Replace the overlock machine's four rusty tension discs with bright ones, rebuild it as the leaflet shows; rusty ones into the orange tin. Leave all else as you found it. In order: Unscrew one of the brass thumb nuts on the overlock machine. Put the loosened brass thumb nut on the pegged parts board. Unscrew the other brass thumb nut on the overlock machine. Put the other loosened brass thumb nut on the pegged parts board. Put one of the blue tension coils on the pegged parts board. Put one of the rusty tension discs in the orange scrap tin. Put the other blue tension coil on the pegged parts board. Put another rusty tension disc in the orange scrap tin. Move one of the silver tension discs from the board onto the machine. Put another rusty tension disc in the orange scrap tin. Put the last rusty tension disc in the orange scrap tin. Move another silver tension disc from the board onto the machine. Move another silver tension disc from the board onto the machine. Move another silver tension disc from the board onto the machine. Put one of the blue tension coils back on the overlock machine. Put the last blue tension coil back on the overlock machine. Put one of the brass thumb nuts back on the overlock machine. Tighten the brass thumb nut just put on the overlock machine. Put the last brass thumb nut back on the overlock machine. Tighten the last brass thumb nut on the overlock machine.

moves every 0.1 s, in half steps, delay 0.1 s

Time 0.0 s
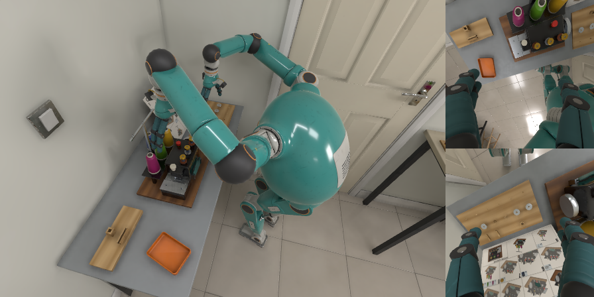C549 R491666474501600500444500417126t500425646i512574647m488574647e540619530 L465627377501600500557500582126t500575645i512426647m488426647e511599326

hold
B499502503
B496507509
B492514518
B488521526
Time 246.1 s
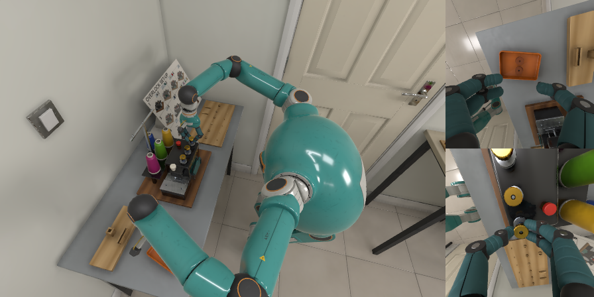C549 R471682424500600500416500554015t500484645i512515646m488517646e515625484 L457686311500600500413500549050t500534631i512467632m488467632e515624264

R497500501500610500500
R497500501500610500500
R497500501500610500500e505482498
R497500501499610502500
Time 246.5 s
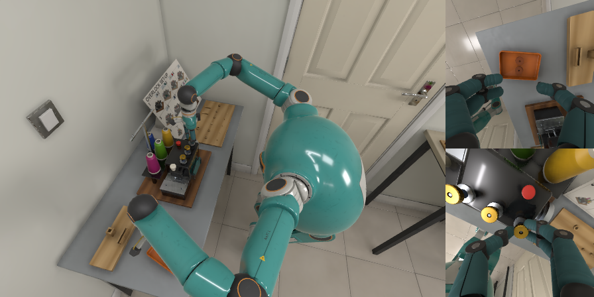C549 R471682424501600500484500599015t500484645i512515646m488517646e516622483 L457686311500600500413500549050t500534631i512467632m488467632e515624264

R498500504500602500500
R499500502500564500500
R499500502502524501500
Rt500512495i500491497m500489496
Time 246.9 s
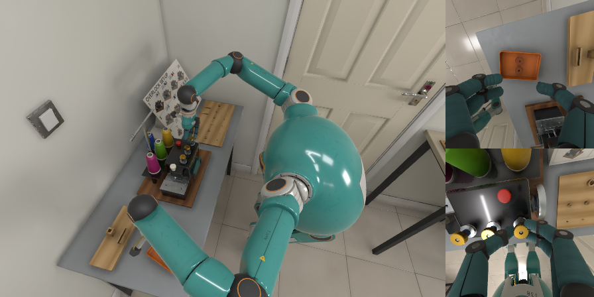C549 R470682424500600500532500595015t500484645i512515646m488516646e516621483 L457686311500600500413500549050t500534631i512467632m488467632e515624264

Rt500511496i500493498m500490497
Rt500509497i500494498m500492498
R499500502500498500500t500503499i500498499m500497499
R499500502500496500500t500499500i500501500m500501500
R500500500500488500500t500498500i500502500m500502500
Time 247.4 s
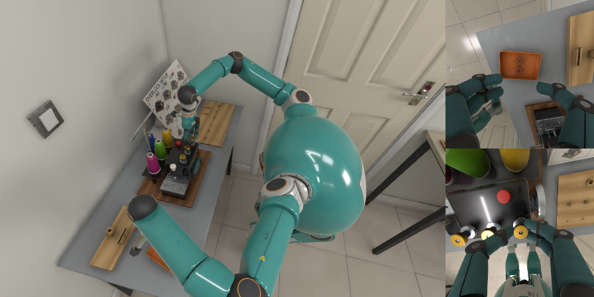C549 R470682424500600500531500595017t500482646i512516646m488517647e516621483 L457686311500600500413500549050t500534631i512467632m488467632e515624264

R500500500500472500500t500498500i500503500m500503500
R502500501501438498500t500497500i500504500m500504500e499506502
R503500499501408498500i500503500m500502500
R503500499500394500500
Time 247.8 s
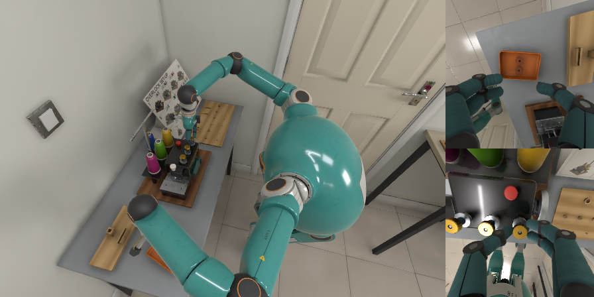C549 R471682424501600501498499600024t500479646i512519646m488521647e516621483 L457686311500600500413500549050t500534631i512467632m488467632e515624264

R503500499500392500500i500501500e501510507
R502500501500390500500t500499500i500501500m500501500
R502500501501390498500i500501500
R502504501501392498500t500499500i500501500
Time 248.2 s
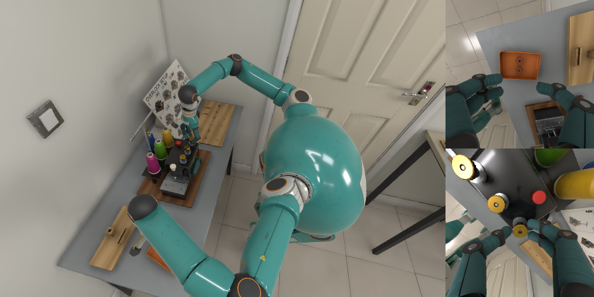C549 R471682424500600500419500559026t500478646i512521646m488521647e515625484 L457686311500600500413500549050t500534631i512467632m488467632e515624264

R499500502500392500500e500510504
R501500503500392500500
R501500503501390498500
R499500502501390498500e497510501
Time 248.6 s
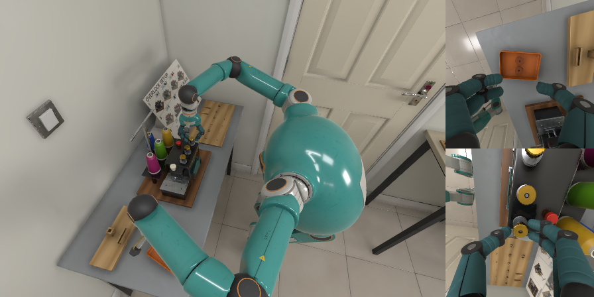C549 R471682425500600500402500481027t500477646i512521646m488522647e515628485 L457686311500600500413500549050t500534631i512467632m488467632e515624264

R499500502500392500500
R499500502500392500500
R500500500501390498500e498506499
R498500499501390498500
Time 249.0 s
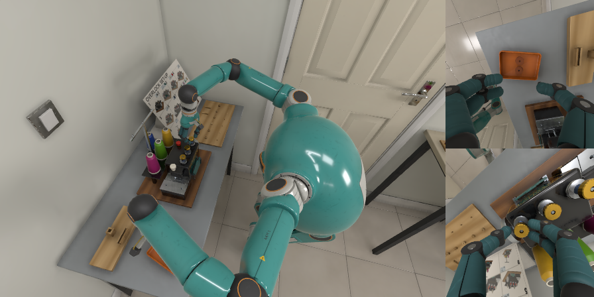C549 R471682425501600500447500415027t500477646i512522646m488522647e514630485 L457686311500600500413500549050t500534631i512467632m488467632e515624264

R498500499500392500500
R497500501500392500500
R497500501500390500500
R498500499500390500500e497502496
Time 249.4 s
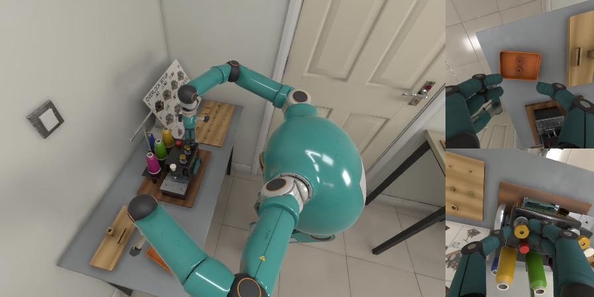C549 R470682425500600500526500404027t500477646i512522646m488522647e514633485 L457686311500600500413500549050t500534631i512467632m488467632e515624264

R498502499501392498500
R498500499500392500500
R499502497500390500500
R499500497500392500500
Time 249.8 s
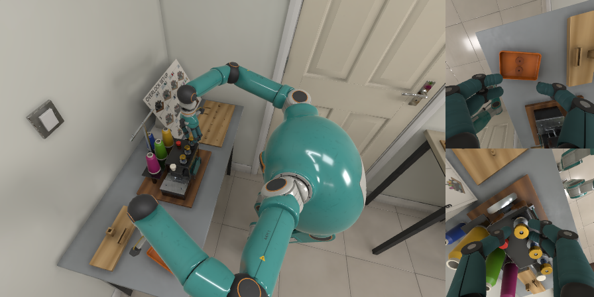C549 R470682425501600500583499444027t500477646i512522646m488522647e513634485 L457686311500600500413500549050t500534631i512467632m488467632e515624264

R499500497500392500500e500502500
R501500498500390500500
R501498498502390501500
R501500498500390500500
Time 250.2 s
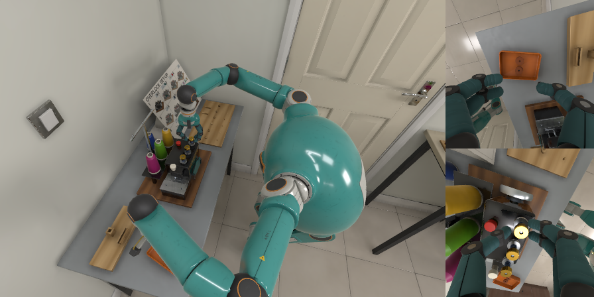C549 R470682424500600500594500533027t500477646i512522646m488522647e513636484 L457686311500600500413500549050t500534631i512467632m488467632e515624264

R501500498500398500500e497502496
R501500498500438500500
R500500500500478500500
R500500500
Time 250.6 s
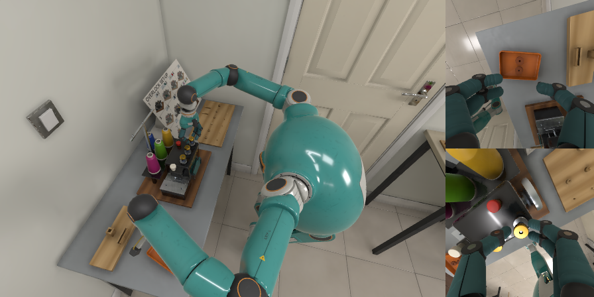C549 R470682424500600500568500573027t500477646i512522646m488522647e513637484 L457686311500600500413500549050t500534631i512467632m488467632e515624264

hold
Rt500505500i500496500m500495500
hold
R500500500500502500500t500506500i500496500m500495500
R500500500500508500500t500506500i500496500m500494500
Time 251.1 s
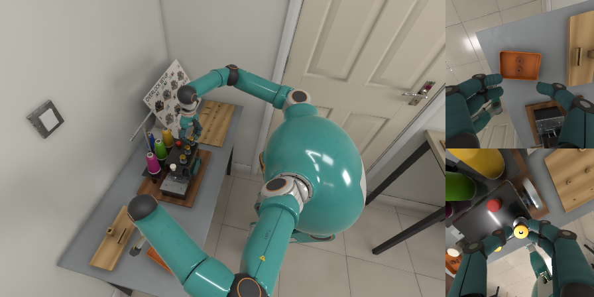C549 R470682424500600500568500573020t500481646i512518646m488518647e513637484 L457686311500600500413500549050t500534631i512467632m488467632e515624264

R500500500500518500500t500501500i500496501m500499500
R499500502500554500500t500504499i500498500m500497499
R499500502500590500500t500510496i500494498m500492497
R499500502500606500500t500516493i500490496m500487495e502490501
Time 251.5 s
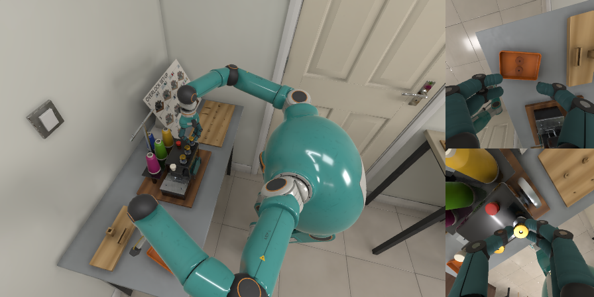C549 R470682424500600500581500558018t500482646i512517647m488517647e513637484 L457686311500600500413500549050t500534631i512467632m488467632e515624264

R499500502500608500500t500517492i500489495m500487495
R499500502500610500500t500517492i500488495m500486494
R501500503500610500500t500517493m500486495e505488504
R501500503500610500500
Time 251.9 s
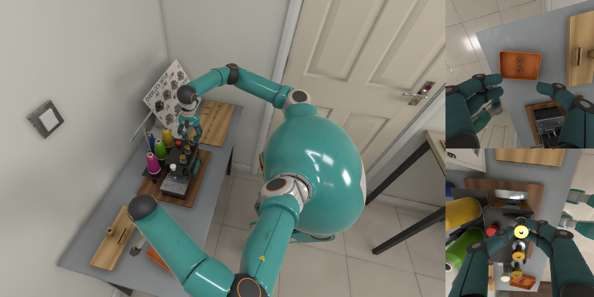C549 R470682424501600500596499471014t500484645i512516646m488516647e513634484 L457686311500600500413500549050t500534631i512467632m488467632e515624264

R501500503502610501500
R501500503500610500500
R502500501499610502500
R502500501499610502500e504484502
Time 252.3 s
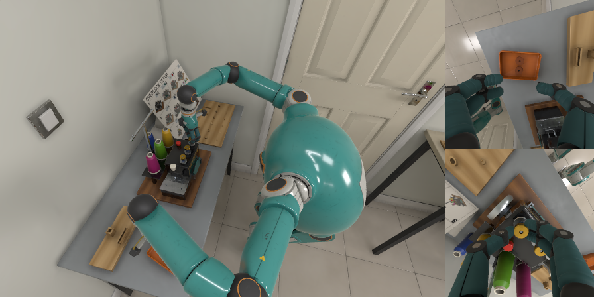C549 R470682425501600500543500410014t500484645i512516646m488516647e514634485 L457686311500600500413500549050t500534631i512467632m488467632e515624264

R502500501500612500500
R502500501500610500500
R502500501500610500500
R503500499500610500500e504488502
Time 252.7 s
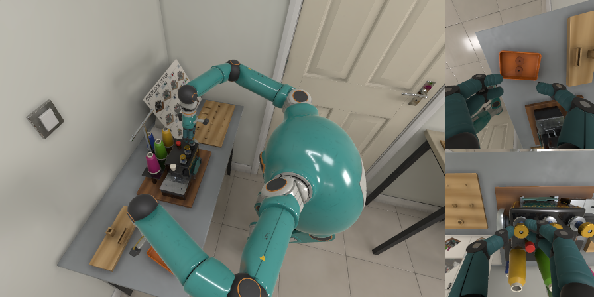C549 R471682425500600500472500404014t500484645i512516646m488516647e514631485 L457686311500600500413500549050t500534631i512467632m488467632e515624264

R501500498500610500500
R501500498500610500500
R501500498500610500500e502488501
R499500497499610502500
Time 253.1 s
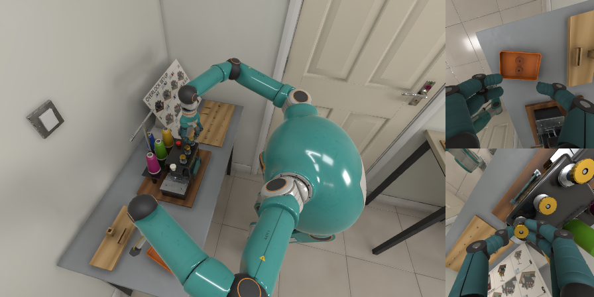C549 R471682425501600500406501465014t500484645i512516646m488516647e515629485 L457686311500600500413500549050t500534631i512467632m488467632e515624264

R498500499499610502500
R498500499500610500500e504484497
R498500499500610500500
R498500499500610500500
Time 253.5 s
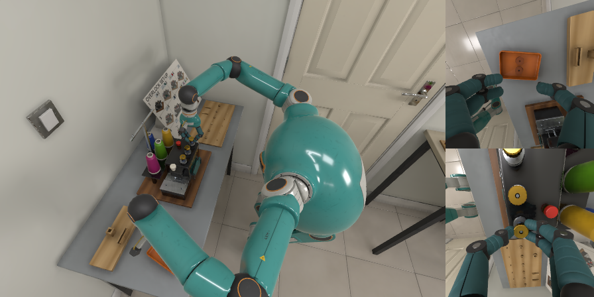C549 R471682424500600500407500536014t500484645i512516646m488516647e515626485 L457686311500600500413500549050t500534631i512467632m488467632e515624264

R497500501500610500500e504484497
R497500501500610500500
R497500501499610502500
R496500503499610502500
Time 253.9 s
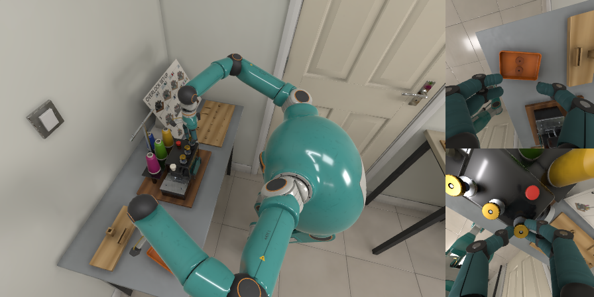C549 R471682424501600500473500596014t500484646i512516646m488516647e516623484 L457686311500600500413500549050t500534631i512467632m488467632e515624264

R496500503500602500500e504480495
R496500503500564500500
R499500502502524501500
R499500502
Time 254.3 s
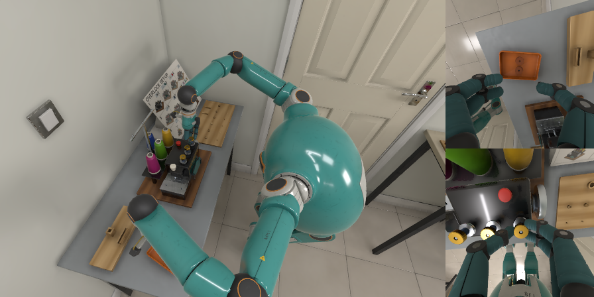C549 R471682424500600500532500595014t500484646i512516646m488516647e516620483 L457686311500600500413500549050t500534631i512467632m488467632e515624264

hold
Rt500513495i500491497m500490497
R499500502500498500500t500504498i500497499m500496499
R499500502500496500500t500499500i500501500m500501500
R499500502500486500500t500498500i500502500m500502500
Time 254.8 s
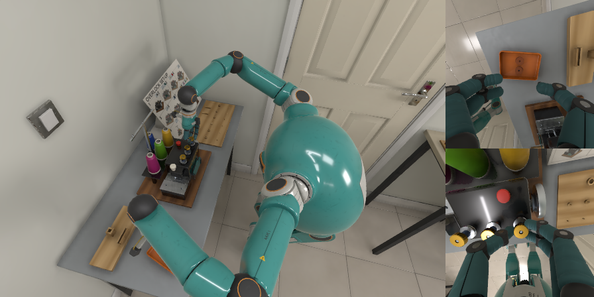C549 R471682424500600500532500595016t500483646i512516646m488516647e516620483 L457686311500600500413500549050t500534631i512467632m488467632e515624264

R499500502500472500500t500498500i500503500m500503500
R500500500500440500500t500497500i500504500m500504500
R502500501501410498500t500495499m500504499
R503500499501396498500
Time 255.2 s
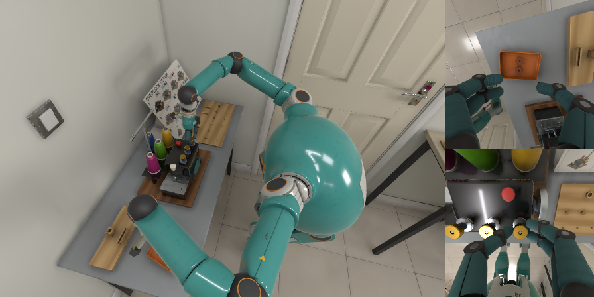C549 R471682424500600500499500600023t500479646i512520646m488520647e516622484 L457686311500600500413500549050t500534631i512467632m488467632e515624264

R503500499500394500500t500498500e498512504
R503500499500394500500i500501500m500501500
R502500501501394498500
R502500501501394498500e500510504
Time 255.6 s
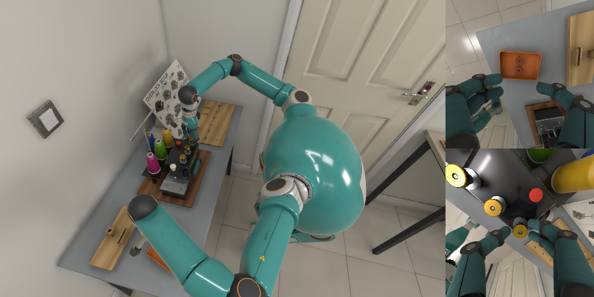C549 R471682424500600500435500576028t500476646i512521646m488522646e515625484 L457686311500600500413500549050t500534631i512467632m488467632e515624264

R501502503500394500500
R501500503500394500500
R501500503501394498500
R499500502501394498500e497508501
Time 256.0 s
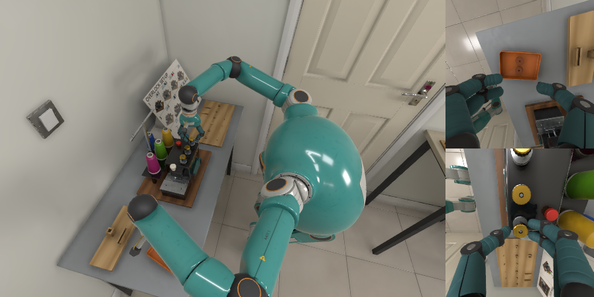C549 R471682425500600500400500496028t500476646i512522646m488522646e515629485 L457686311500600500413500549050t500534631i512467632m488467632e515624264

R497502501500394500500
R499500502500394500500
R500500500501394498500e498506499
R498500499501394498500
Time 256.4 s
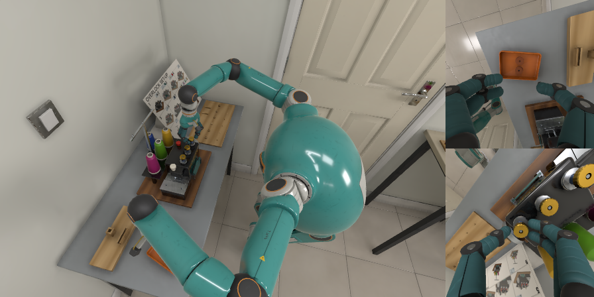C549 R471682425500600500433500425028t500476646i512522646m488522646e514630485 L457686311500600500413500549050t500534631i512467632m488467632e515624264

R498500499500392500500
R497500501500392500500
R497500501500402500500
R498500499500438500500e500502500
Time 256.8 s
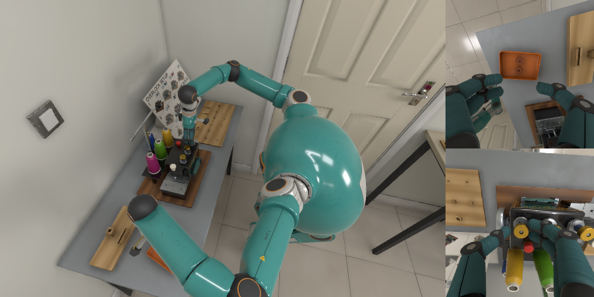C549 R471682425500600500507500400028t500476646i512522646m488522646e514633485 L457686311500600500413500549050t500534631i512467632m488467632e515624264

hold
hold
hold
Rt500505500i500496500m500497500
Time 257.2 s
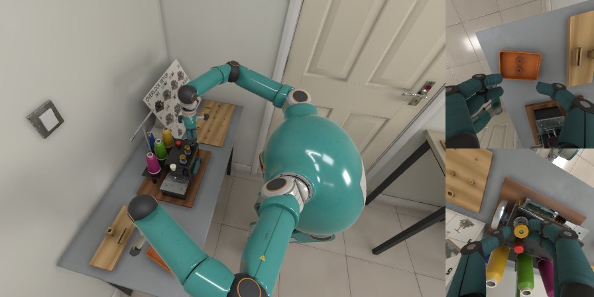C549 R470682425500600500525500403028t500476646i512522646m488522646e514633485 L457686311500600500413500549050t500534631i512467632m488467632e515624264

R502500501500502500500i500495500m500496500
R503500499500506500500t500506500m500496500
R503502499500518500500t500506500i500495500m500496500
R502502501500554500500t500505500i500495500m500496500
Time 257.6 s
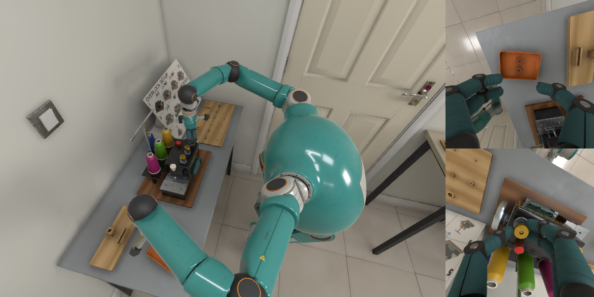C549 R471682425500600500521500402019t500482646i512518647m488519646e514633485 L457686311500600500413500549050t500534631i512467632m488467632e515624264

R502500501500588500500t500502499i500499500m500501500e502492501
R503500499500604500500t500507497i500496498m500495498
R501502498500608500500t500513494i500491496m500490496e504488502
R501500498500608500500t500517493i500487495m500487495
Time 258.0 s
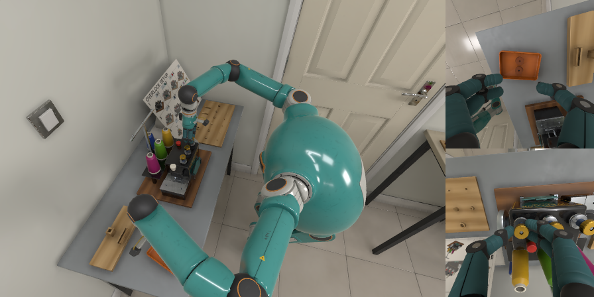C549 R471682425500600500457500410016t500484646i512517647m488518646e514631485 L457686311500600500413500549050t500534631i512467632m488467632e515624264

R501500498499608502500t500516493m500488496
R501500498499608502500e504488502
R501500498500608500500
R500500500500608500500
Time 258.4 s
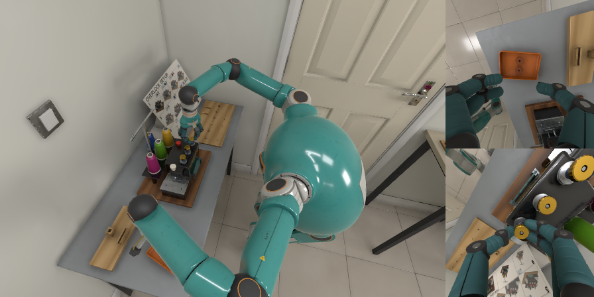C549 R472682424500600500405500468015t500485645i512516646m488517646e515629485 L457686311500600500413500549050t500534631i512467632m488467632e515624264

R498500499500610500500e502488501
R498500499499608502500
R498500499499608502500e504484497
R499500502500608500500
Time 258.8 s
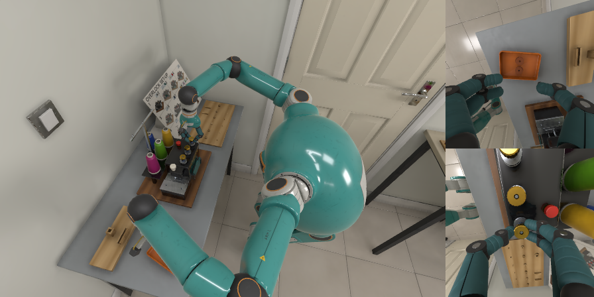C549 R471682424500600500412500548015t500485645i512516646m488517646e515626484 L457686311500600500413500549050t500534631i512467632m488467632e515624264

R497500501500608500500
R497500501500608500500e504484497
R499500502500608500500
R499500502500608500500
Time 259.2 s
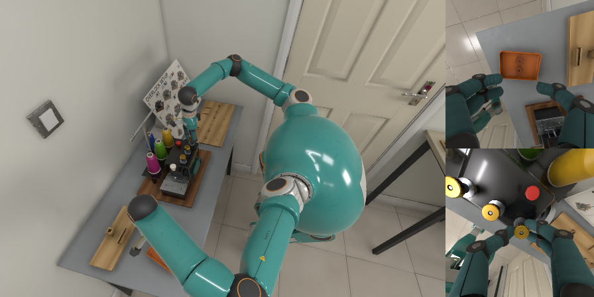C549 R471682423500600500465500594015t500485645i512516646m488517646e515624484 L457686311500600500413500549050t500534631i512467632m488467632e515624264

R498500504500600500500e505482498
R499500502500564500500
R501500503
R501500503500504500500
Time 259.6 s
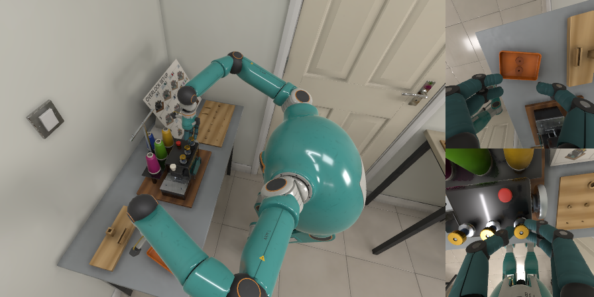C549 R471683423501600500532500595015t500484645i512516646m488517646e516621483 L457686311500600500413500549050t500534631i512467632m488467632e515624264

hold
Rt500512495i500491497m500491497
Rt500504499i500497499m500497499
Rt500499500i500501500m500501500
Rt500498500i500502500m500502500
R502498501t500498499i500504500m500503500
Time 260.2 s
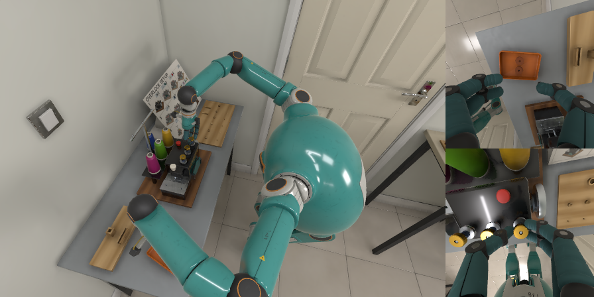C549 R471682424500600500532500595018t500482646i512516646m488518646e516621483 L457686311500600500413500549050t500534631i512467632m488467632e515624264

R500492500t500497499i500505500m500504500
R500482500t500487499i500512500m500512500
R500468500t500484500i500514500m500513500
R500458500500496500500t500489500
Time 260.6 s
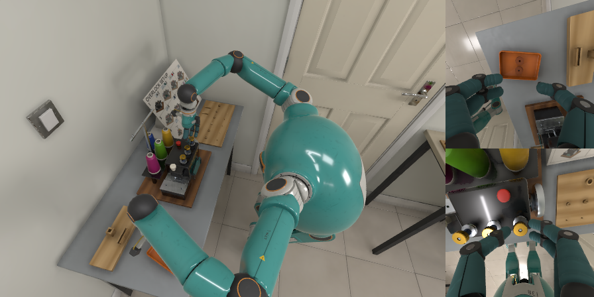C549 R471679424501600500532500595040t500470645i512527646m488528646e516619483 L457686311500600500413500549050t500534631i512467632m488467632e515624264

R498458499500476500500
R498462499500450500500i500502500
R500458500500428500500
R501454498500412500500
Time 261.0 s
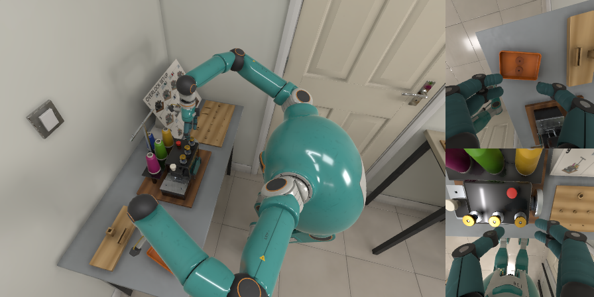C549 R471671424500600500507500600050t500466645i512533646m488533646e517617482 L457686311500600500413500549050t500534631i512467632m488467632e515624264

R501448498500404500500
R500446500503404499500e503484490
R503446504503404499500e504480491
R506450510500404500500
